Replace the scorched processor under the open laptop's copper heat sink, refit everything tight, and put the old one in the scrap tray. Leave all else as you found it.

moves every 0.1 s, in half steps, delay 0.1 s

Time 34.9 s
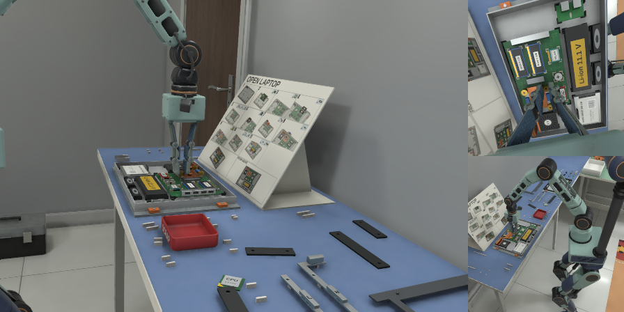C513 R471572510500600500421500439014e417438482

R500500500500384500500
R500500498500382500500
R500500498500382500500
R500498498500386500500e518506461
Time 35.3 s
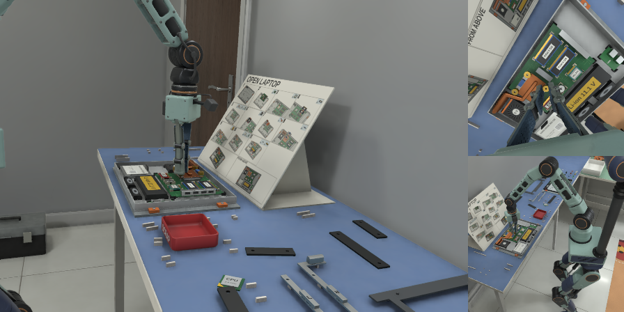C513 R471572510500600500497500400014e420439475

R499498498500384500500
R499498498500384498500
R499498498499382498500
R499498498498384500500e520512462
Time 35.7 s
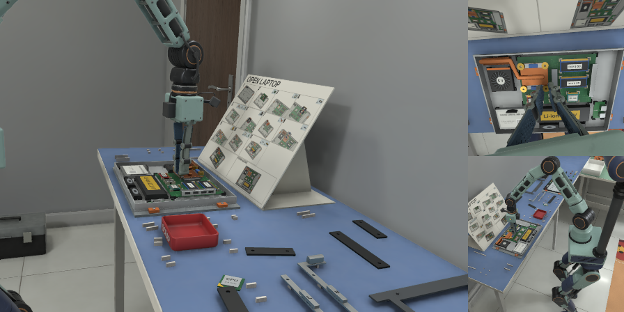C513 R471572510500600501575500434014e424441467

R499498498498386500500
R499498498500386500500
R499498498500384500500
R499498498498384500500
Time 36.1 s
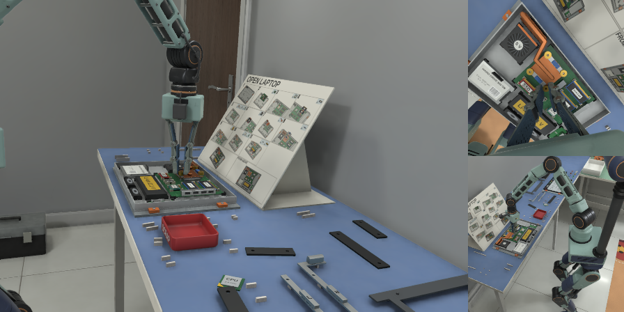C513 R471572510500600500600500504014e427443460

R499498498498384500500
R499500498500386500500e521526460
R499502498500386500500
R500502498500384500500
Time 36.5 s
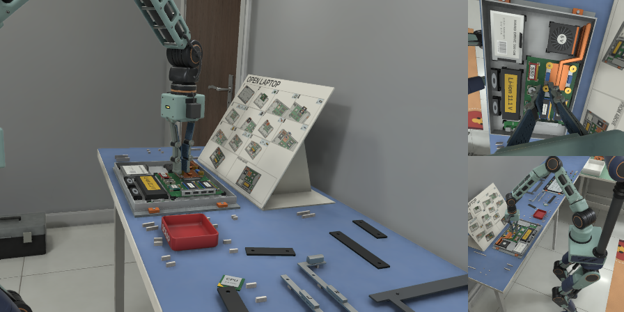C513 R471572510500600501553499585014e432449451

R499500498498382500500
R499500498498390500500e519530468
R499502498500420500500
R500502498500452502500
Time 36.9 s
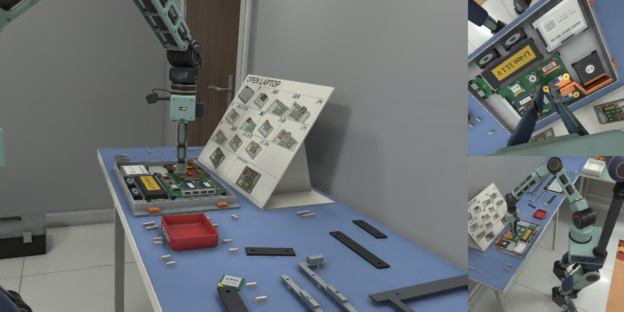C513 R470572510500600500473500596014e436455444

R500498498500478502500
R499498498500494500500
R499498498
hold
